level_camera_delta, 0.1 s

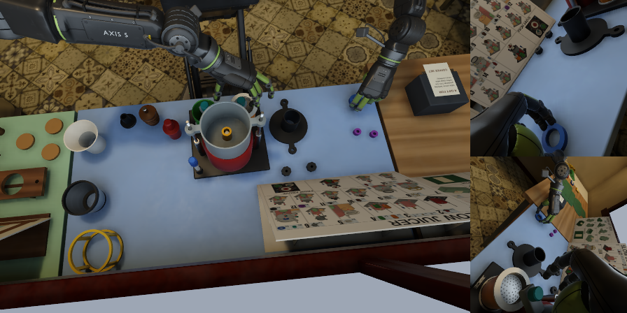R 1 556 332, 3 98 -20, 100 -1 8, 96, tips 15 -12 123, 22 77 127, 4 125 121, -14 74 124, -30 86 110. L 387 728 413, 2 100 -2, 43 1 90, 35, tips 16 -20 124, 24 -70 126, 6 -70 125, -10 -43 56, -22 -42 51. Base. Camera 1513, -2 96 29, 100 2 0

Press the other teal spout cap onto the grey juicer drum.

R500498500t500500500i500494500m500502500r501494499l500501500 L500499499500500500485t500482496i499511497m500507498r500500500l500500500 B500500500
